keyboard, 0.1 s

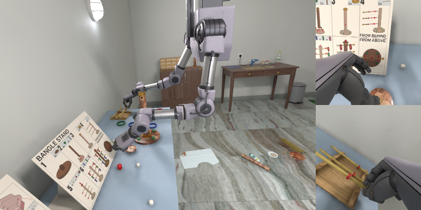R -312 559 1448, -14 99 3, -97 -14 19, 3, tips 15 39 124, 21 56 125, 5 56 125, -12 43 55, -28 39 51. L -230 551 837, -11 83 54, 94 -10 33, 61, tips 15 -10 125, 24 -84 125, 5 -88 125, -11 -40 66, -27 -38 59. Base. Camera 1380, -3 36 93, 100 7 0

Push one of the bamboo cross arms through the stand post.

R> a11 r11 s10 q2 l2 x3 L> x19 thumb 0 -3 0 index 0 4 0 middle 0 3 0
